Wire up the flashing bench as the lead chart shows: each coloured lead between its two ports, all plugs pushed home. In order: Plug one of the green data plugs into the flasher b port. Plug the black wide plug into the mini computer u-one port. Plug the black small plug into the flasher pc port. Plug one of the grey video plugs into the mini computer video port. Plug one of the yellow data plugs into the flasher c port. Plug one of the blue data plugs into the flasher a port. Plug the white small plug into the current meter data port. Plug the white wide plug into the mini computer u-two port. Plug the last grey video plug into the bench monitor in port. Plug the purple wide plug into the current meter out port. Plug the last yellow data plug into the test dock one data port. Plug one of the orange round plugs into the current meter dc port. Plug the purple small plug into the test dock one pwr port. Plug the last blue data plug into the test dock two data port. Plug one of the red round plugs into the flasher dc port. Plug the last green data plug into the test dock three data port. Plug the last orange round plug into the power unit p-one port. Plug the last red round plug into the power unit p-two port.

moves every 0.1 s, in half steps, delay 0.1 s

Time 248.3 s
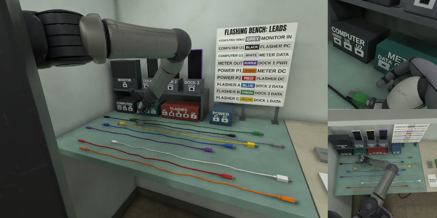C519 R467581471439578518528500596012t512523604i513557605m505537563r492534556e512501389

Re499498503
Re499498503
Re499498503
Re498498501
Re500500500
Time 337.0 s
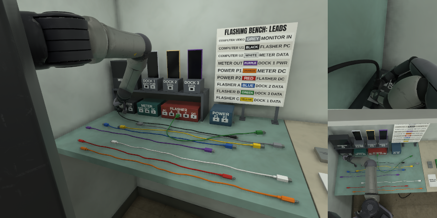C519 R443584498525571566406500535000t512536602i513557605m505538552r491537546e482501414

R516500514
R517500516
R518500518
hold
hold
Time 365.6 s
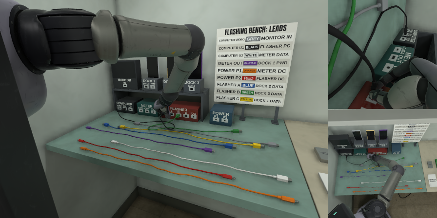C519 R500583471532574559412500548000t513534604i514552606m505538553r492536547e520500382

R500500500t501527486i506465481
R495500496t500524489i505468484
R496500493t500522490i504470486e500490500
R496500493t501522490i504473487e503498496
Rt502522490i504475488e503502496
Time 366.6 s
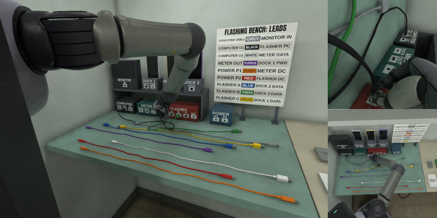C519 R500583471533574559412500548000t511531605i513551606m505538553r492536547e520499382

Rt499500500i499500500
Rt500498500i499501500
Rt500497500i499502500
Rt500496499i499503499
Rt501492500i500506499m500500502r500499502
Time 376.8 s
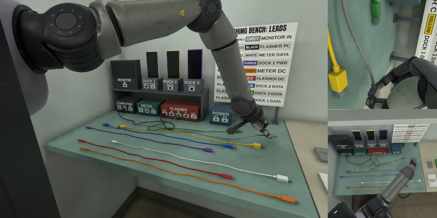C519 R594581399564575484525500597008t513524604i513552605m506538552r492536547e526483368

R468484526500450500500e495490507
R468484526500450500500
R468482526500448500500
R467482524500448500500
R467482524500448500500
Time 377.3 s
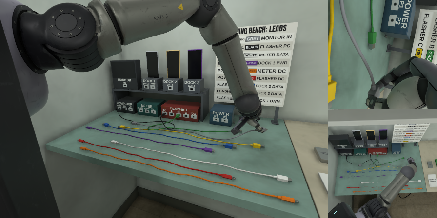C519 R588578405566575506491500600008t513524604i513552605m506538552r492536547e525480369

R470482525498450501500
R470482525498450501500
R471480526500450500500
R471480526500448500500
R471482526500448500500
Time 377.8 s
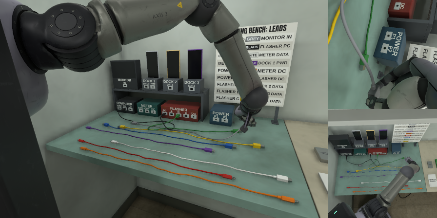C519 R582574411560575529457500590008t513524604i513552605m506538552r492536547e524480369

R466482529500448500500
R458484531500450500500
R432486542500456500500
R408488553500462500500e488476515
R383494561500472500500
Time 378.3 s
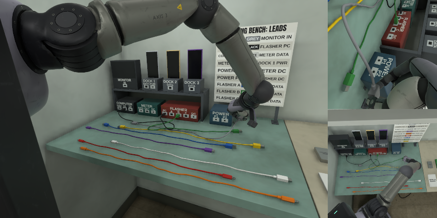C519 R574571417547575547428500570008t513524604i513552605m506538552r492536547e524481371

R373498564500482500500
R368500562500488500500
R366502563498492501500t502512497i502488496
R366502563498492501500t502510498i502490497e482470509
R365502562
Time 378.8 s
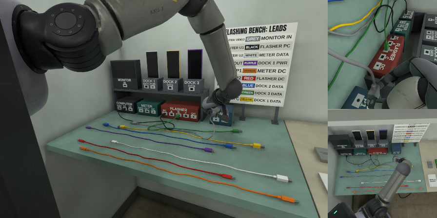C519 R549571430540575553419501559008t512524604i513552605m506538552r492536547e519472375

R367502561501494502500
R367502561501494502500t501510497
R365502562501492502500
R365500562
R365500562500494500500
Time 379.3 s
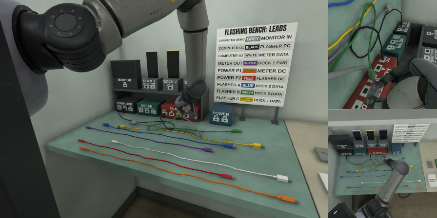C519 R523572442537575555417500556008t513524604i514552605m506538552r492536547e517470377

R367500561500494500500t501512496i501488496
R367500561500492500500t501510497i501490497
R365500562t501512497i501488496
R366500563500494500500t501510497i501491497
R365502562498494501500
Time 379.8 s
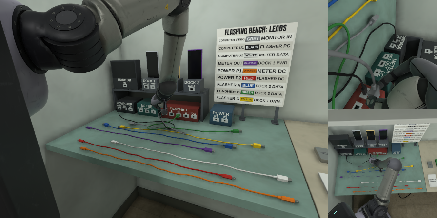C519 R496572455535575557415500552008t513524604i513552605m506538552r492536547e510470388

R365502562498494501500
R365502562500494500500t501510498
R365504562500492500500
R366504559e402518554
R366506559501494502500e402524547
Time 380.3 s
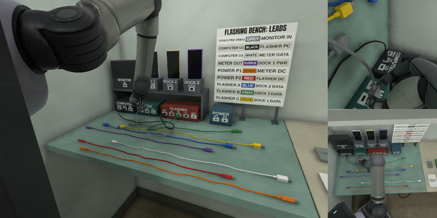C519 R470573467533575557413501549008t513525604i513552605m506538552r492536547e489471404

R366504559501494502500t501511497i502489497e401524538
R367506561500494500500t501510497i501490497e396528534
R368506562500494500500t501512496i502488496
R373510564500494500500t502514495i503486495
R386514566501494502500t502516495i503483494
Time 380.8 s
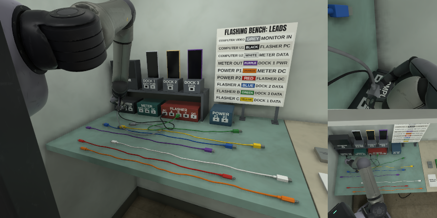C519 R443574480531575558411501546008t513525604i513552605m506538552r492536547e469476411

R420518567t502518494i503481493
R457520561503496501500t502520493i503479492
R486514541502498499500t502521492i503479491
Ri504479491
Rt502518494i502482493
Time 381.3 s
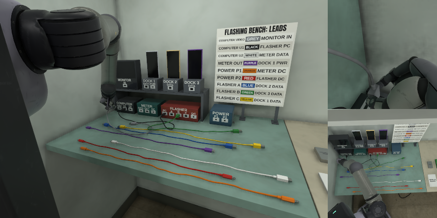C519 R428578492529575560410500543007t513525604i514552606m506538552r492536547e458487414

Rt504511497i497488495r500501499
Rt505509498i499491497
hold
hold
hold
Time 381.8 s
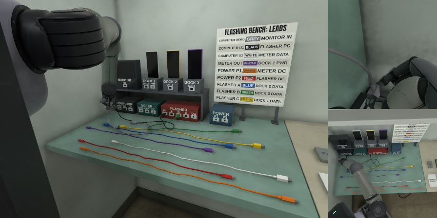C519 R428578493529575560410500543008t513524604i513552605m506538552r492537546e458488414

R501498497
hold
hold
hold
R499516507496496497500
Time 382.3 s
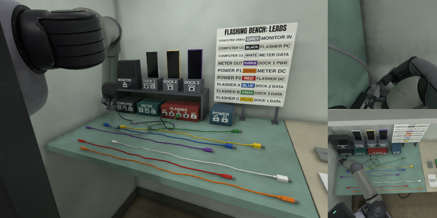C519 R428579493529575560410500543008t514524604i513552605m506538552r492537546e458488414

R500532518493494495500
R506534529
R513522534495498496500
R511508526t500510497
hold
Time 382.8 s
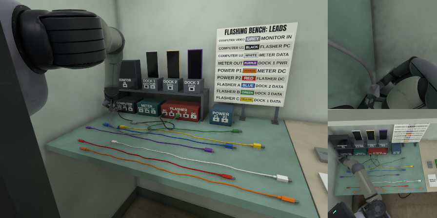C519 R429584498529576558409504540008t514524604i513552605m506538552r492537546e459495415

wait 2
R499498498
hold
R500498500
R501498502501500502500
R503498505501502502500
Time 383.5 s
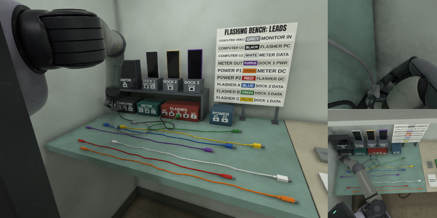C519 R430584499529576558409505541008t513524604i513552605m506538552r492537546e460498415

R505498506
R504498507
R504496507
R504496507
R505498509
